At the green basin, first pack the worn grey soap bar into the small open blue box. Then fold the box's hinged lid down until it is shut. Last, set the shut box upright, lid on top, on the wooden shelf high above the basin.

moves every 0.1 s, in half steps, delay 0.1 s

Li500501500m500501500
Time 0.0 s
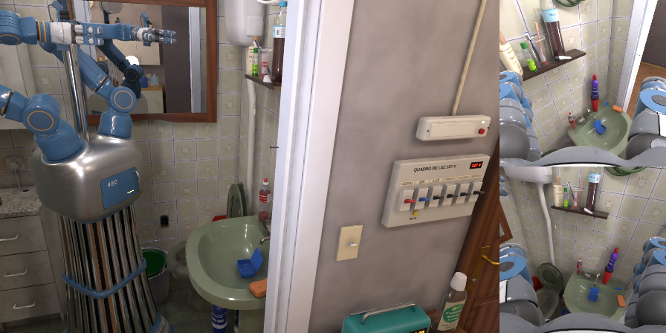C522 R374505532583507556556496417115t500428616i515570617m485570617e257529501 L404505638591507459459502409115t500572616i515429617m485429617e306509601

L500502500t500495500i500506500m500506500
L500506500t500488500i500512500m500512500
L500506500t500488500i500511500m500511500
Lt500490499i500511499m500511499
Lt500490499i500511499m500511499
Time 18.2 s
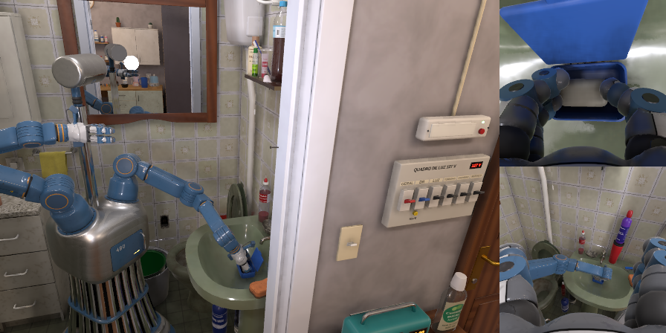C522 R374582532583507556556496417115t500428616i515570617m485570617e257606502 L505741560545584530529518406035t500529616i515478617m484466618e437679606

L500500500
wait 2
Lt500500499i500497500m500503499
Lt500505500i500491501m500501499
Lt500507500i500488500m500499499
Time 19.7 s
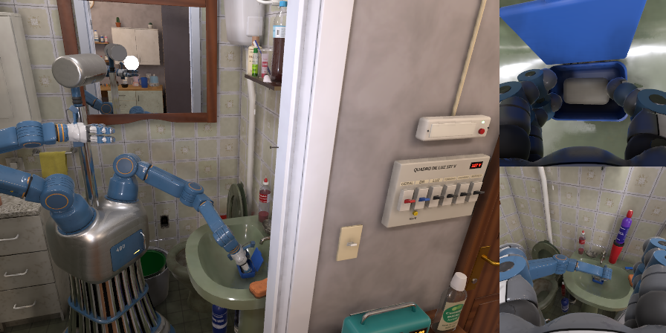C522 R374582532583507556556496417115t500428616i515570617m485570617e257606502 L504739560546584529524520405050t500537616i515465617m484465617e437678608

L492468495517542509500
L495470490521550510500t500503500i500497500m500497500
L501476488523554512500
L505480486523554512500t500504500i500496500m500496500e506478504
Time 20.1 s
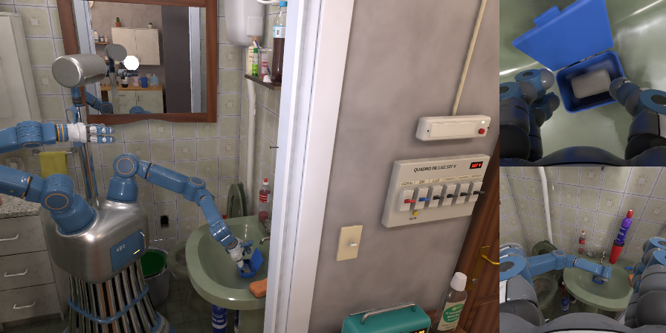C522 R374582532583507556556496417115t500428616i515570617m485570617e257606502 L503733558550583525489534407056t500540616i515462617m484462617e440672612

L507484485523554510500i500497500e504482504
L509488485521556510500t500503500i500496500m500496500e506480504
L511488487521554512500e506480500
L513488487523554512500t500503500i500497500m500497500e504480498
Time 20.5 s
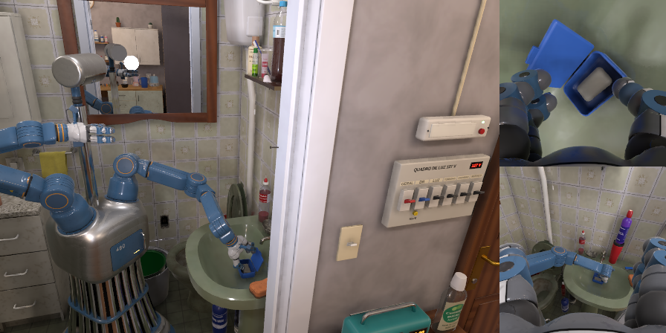C522 R374582532583507556556496417115t500428616i515570617m485570617e257606502 L505730555552584517450546427063t500543616i515458617m484458617e441668612

L515490487523554510500
L519494493521554510500t500504500i500497500m500497500
L528498502521552510500
L537502511519546509500t500503500i500497500m500497500
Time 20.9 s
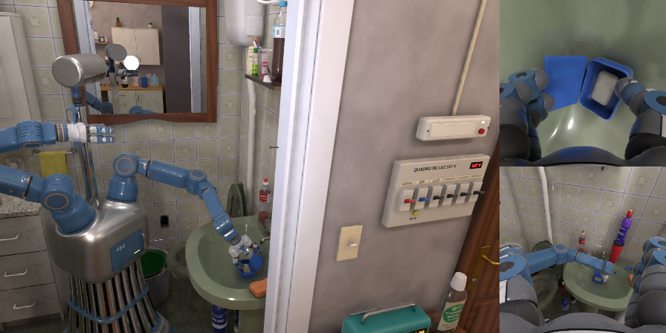C522 R374582532583507556556496417115t500428616i515570617m485570617e257606502 L509728553550586511422550463068t500546616i515456617m484456617e442664611

L539508515515540509500i500497500m500497500
L529516514511530507500
L517524511506518504500t500501500
L507528510504508500500
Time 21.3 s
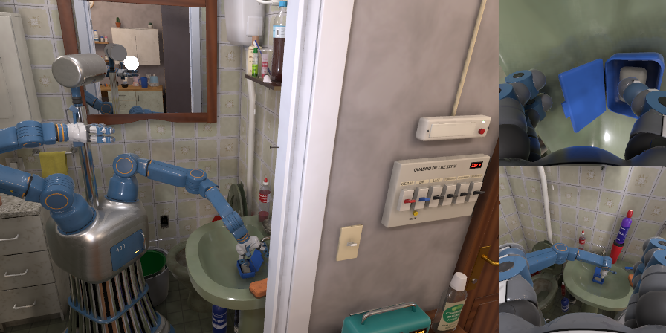C522 R374582532583507556556496417115t500428616i515570617m485570617e257606502 L516731556548588507413548490073t500548616i515453617m484453617e441664609

L501528508
L496528506500500500500
L496524504
L498512502
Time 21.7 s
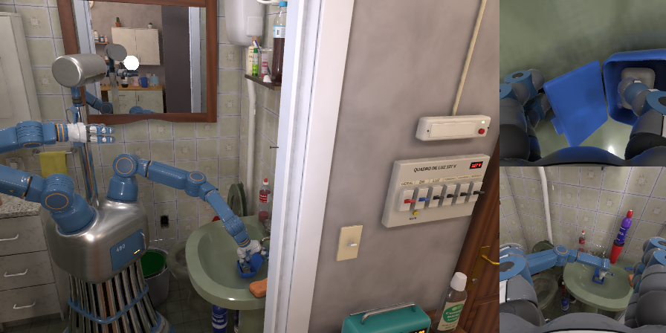C522 R374582532583507556556496417115t500428616i515570617m485570617e257606502 L516737557548588507413548493074t500549616i515453617m484453617e441667609

hold
Lt500502500
hold
L500506502t500500501i500503500m500503500
L498506502500500496500t500497500i500502500m500502500e499512508
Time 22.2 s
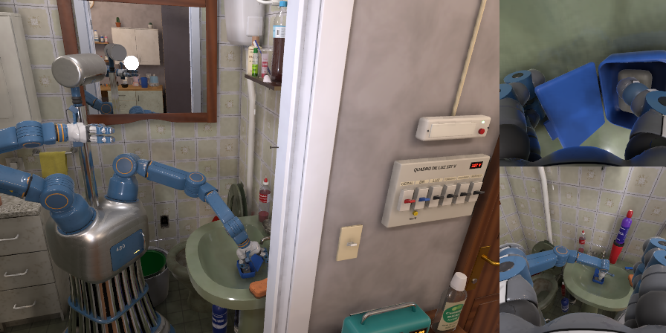C522 R374582532583507556556496417115t500428616i515570617m485570617e257606502 L516738557547588506412548492071t500547616i515453617m484453617e441667609

L496506502502500494500t500494500i500504500m500504500
L494508500501500492500t500492499i500507500m500507500
L494506500501500492500i500506500
L492504501501500492500t500495499i500506499m500505499
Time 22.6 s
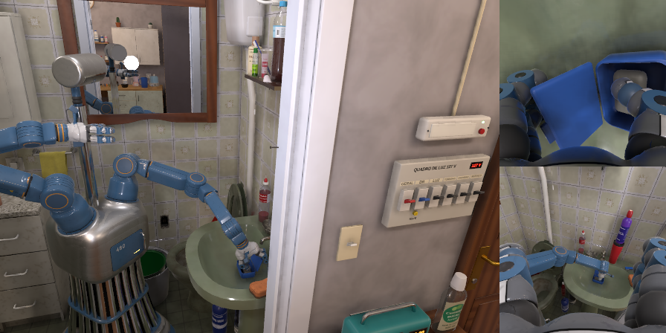C522 R374582532583507556556496417115t500428616i515570617m485570617e257606502 L515739557551586507415552493058t500539615i515458617m484458617e441669611

L492502499499500492500t500499500i500503500m500502500
L492500499499500492500t500499500i500503500m500502500
L492500499501500490500t500501500i500501500m501500500
L494500500501500490500t500499500i500502500m500502500
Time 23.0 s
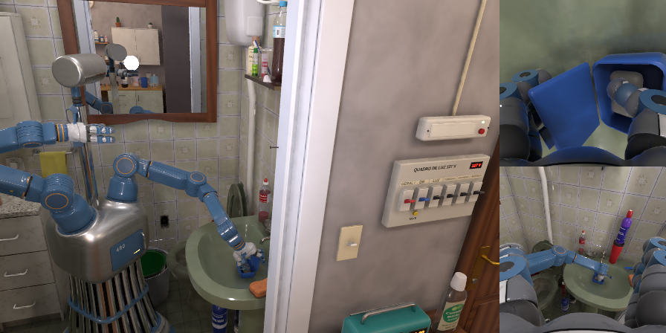C522 R374582532583507556556496417115t500428616i515570617m485570617e257606502 L513739557556583507418556493054t500537615i515460617m484461617e441669613

L494500500501500490500
L492502499501500488500t500492499i500508499m500508499
L490504499501500488500i500508499m500508499
L490504499501500488500t500493499i500508499m500508499
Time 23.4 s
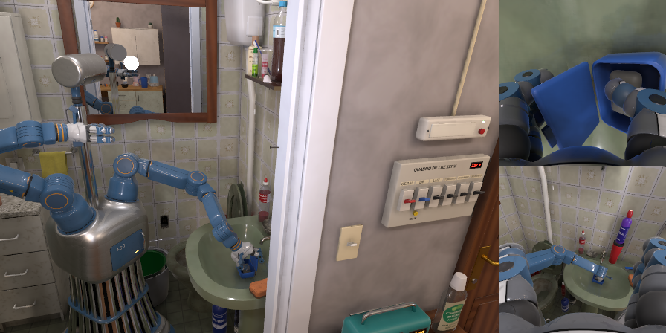C522 R374582532583507556556496417115t500428616i515570617m485570617e257606502 L511738557563577507423564494043t500531614i515465617m485466616e441669615

L492506501503500488500t500494499i500507499m500507499
L494506500503500486500t500495499i500507499m500506499
L492504501501498486500t500496499i500506499m500506499
L488502505501492492500t500497499i500505499m500505499
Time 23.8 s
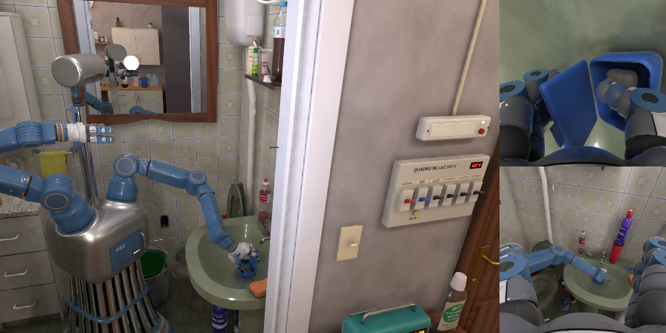C522 R374582532583507556556496417115t500428616i515570617m485570617e257606502 L509737557569572508429570494029t500524613i515472616m485473616e441669617

L485496509502484500500t500497500i500505500m500504500
L479488514497476508500m500503500
L477482514491468515500t500499501i500502500
L477486508485466519500t500502501i500499500m500499500
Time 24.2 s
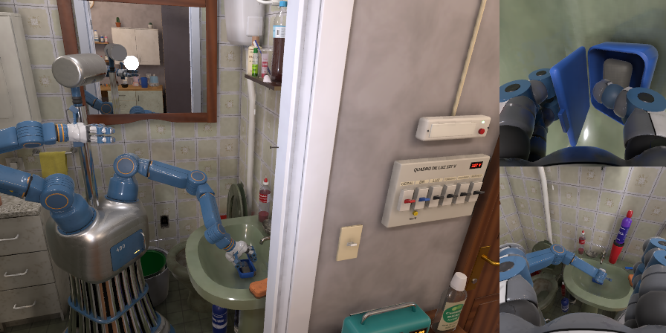C522 R374582532583507556556496417115t500428616i515570617m485570617e257606502 L506736559565575516427567483023t500522613i515476616m485476615e441668616

L478494498479468518500t500507502i500496501m500496501e498508498
L479498494477470516500t500513503i500491502m500491502e496514502
L481498491475470514500t500508502i500495501m500495501
L485500489477470508500t500510501i500492501m500492501
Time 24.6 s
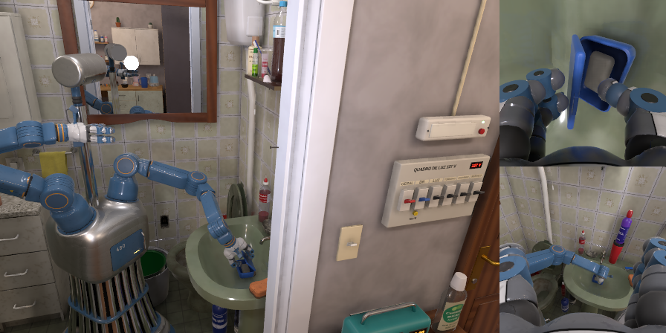C522 R374582532583507556556496417115t500428616i515570617m485570617e257606501 L501734559549585518427552455035t500529615i515471617m485471617e441669616

L491502489478468502500t500504500i500497500m500497500
L497504486480466496500t500508500i500492500m500493500
L499504486483466491500t500503500i500497500m500497500
L501502486483466487500t500507500i500492500m500493500
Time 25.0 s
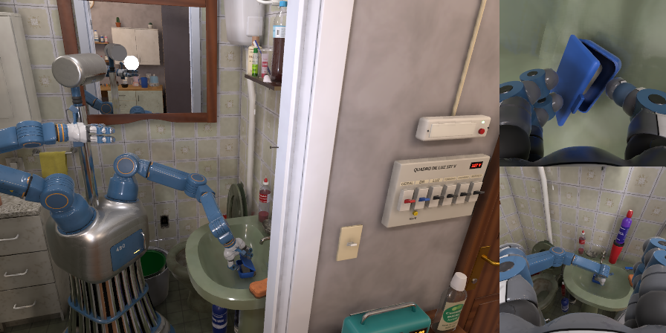C522 R374582532583507556556496417115t500428616i515570617m485570617e257606501 L499735555546588515444542428050t500537616i515465617m485465617e440672615

L501504488481464487500t500502500i500497500m500497500e493522488
L503502490481462483500t500507500i500492500m500493500
L507502491478460480500t500503500i500497500m500497500
L510500493476458476500t500507500i500493500m500493500
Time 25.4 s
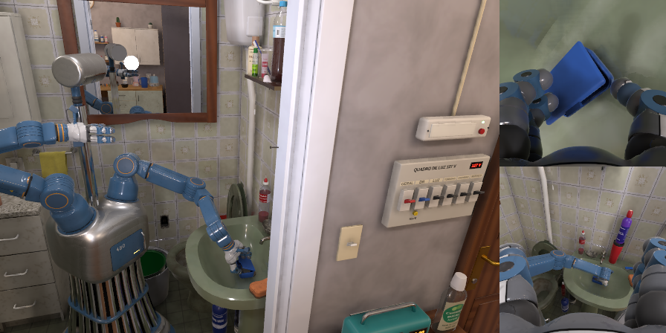C522 R374582532583507556556496417115t500428616i515570617m485570617e257606501 L500736553551585516469535412059t500542616i515460617m485460617e439676613

L510500497474456472500t500502500i500498500m500497500
L510498499474456470500t500507500i500493500m500493500
L510498501476460470500t500502500i500498500m500498500e489528493
L510498501478466474500t500507500i500493500m500493500e490526495
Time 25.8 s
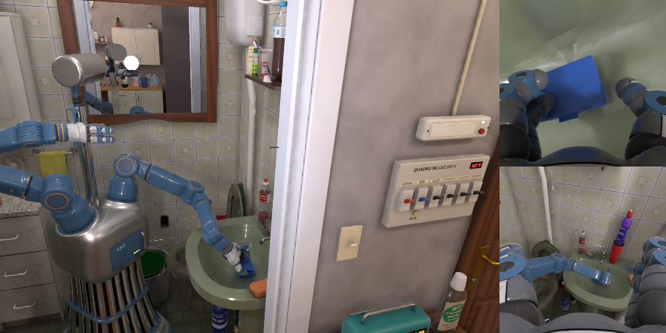C522 R374582532583507556556496417115t500428616i515570617m485570617e257606501 L503735553564575519511517402070t500547616i515454617m485454617e436681611

L506500502482474477500t500502500i500498500m500498500e492520495
L504498502489484485500t500507500i500493500m500493500
L502500500493490490500t500502500i500497500m500498500
L500502498496494494500t500507500i500493500m500493500
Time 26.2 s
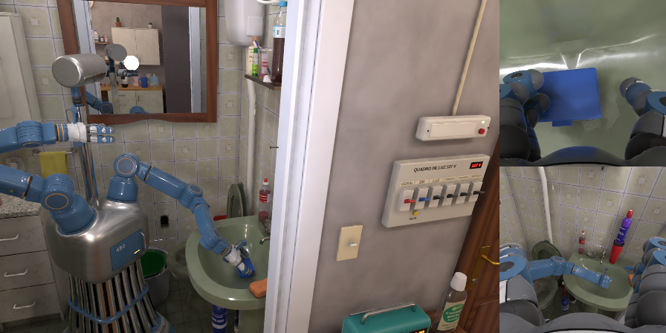C522 R374582532583507556556496417115t500428616i515570617m485570617e257606502 L504735553569569522525505403079t500552616i515450618m485450617e435684611

L500504498t500502500i500497500m500497500
L500502498t500507500i500493500m500493500
L500502498t500503500i500497500m500497500
L500502498t500508500i500493500m500493500
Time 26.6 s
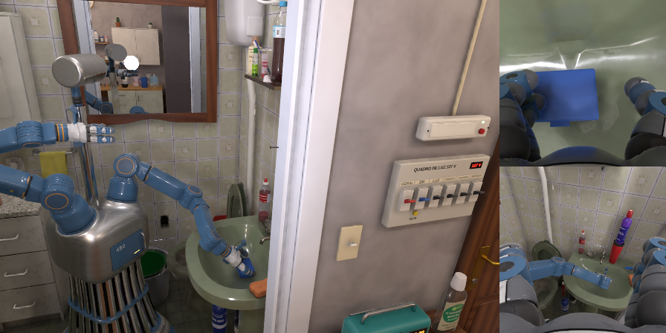C522 R374582532583507556556496417115t500428616i515570617m485570617e257606502 L504736552570568522527503404089t500556616i515445618m485445618e435685610

L500502498t500507500i500493500m500493500e502494498
Lm500492500e504492498
Lm499493499
L500500500
